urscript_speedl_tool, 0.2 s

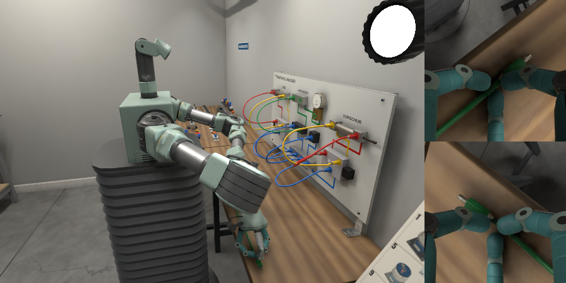R 117 606 575, 9 88 -46, -16 47 87, 12, tips 0 -15 132, 10 5 130, -13 7 132. L 53 606 938, -7 88 46, -13 -47 87, 13, tips 0 15 132, 13 -7 132, -13 -7 132. Base. Camera 610, -1 35 93, 100 4 0

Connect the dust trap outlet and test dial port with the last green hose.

speedl(in_tool([0.000, 0.000, 0.000, 0.00, 0.00, 0.00]), a=5) # right
rq_move(222) # right
set_thumb([0.000, -0.005, 0.000]) # right
set_index([0.000, 0.000, 0.000]) # right
set_middle([0.000, 0.000, 0.000]) # right
speedl(in_tool([0.000, 0.000, 0.000, 0.00, 0.00, 0.00]), a=5) # left
rq_move(223) # left
set_thumb([0.000, 0.005, -0.001]) # left
set_index([0.006, -0.006, 0.002]) # left
set_middle([0.000, 0.000, 0.000]) # left
set_base([0.000, 0.000, 0.00])
